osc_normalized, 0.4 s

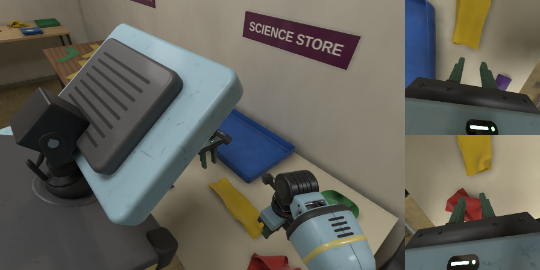R 507 -192 110, 2 8 -100, 99 -14 1, 32. L 552 120 111, -1 -14 -99, -100 8 0, 35. Base. Camera 125 -311 714, 53 58 -62, 75 -66 2

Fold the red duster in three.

[-0.313, -0.097, -0.033, -0.039, 0.006, 0.097, 0.48, 0.000, 0.000, 0.000, 0.000, 0.000, 0.000, 0.36, 0.000, 0.000, 0.000]
